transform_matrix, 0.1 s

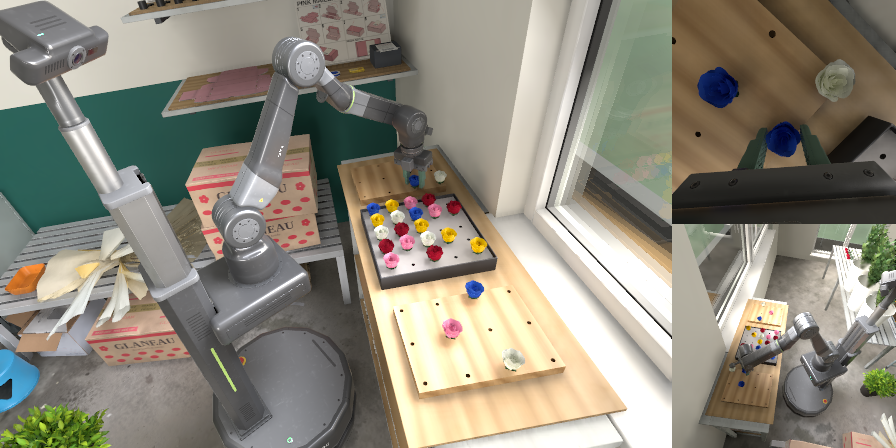R 621 -113 57, 12 3 -99, 26 -97 0, 40. Base. Camera -156 -852 751, 41 67 -62, 79 -60 -12
matrix: 0.959 0.258 0.117 0.621 0.256 -0.966 0.030 -0.113 0.121 0.001 -0.993 0.057; gripper: 0.040
base: 0.000 0.000 0.000

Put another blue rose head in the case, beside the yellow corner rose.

matrix: 0.959 0.258 0.117 0.622 0.256 -0.966 0.030 -0.113 0.121 0.001 -0.993 0.070; gripper: 0.037
